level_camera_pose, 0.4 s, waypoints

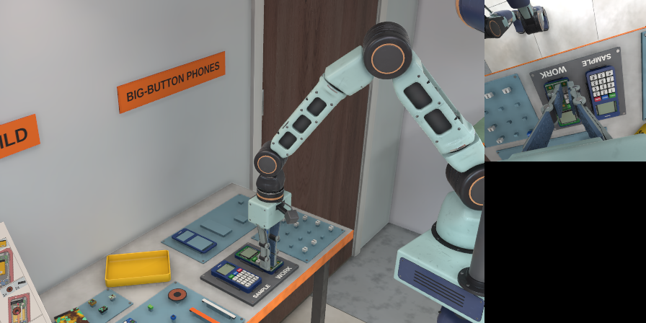R 67 861 1186, 0 100 0, -64 0 -77, 12. Base. Camera 898, 0 44 90, 100 0 0
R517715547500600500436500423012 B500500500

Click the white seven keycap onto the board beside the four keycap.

R517715547501600500437500422022
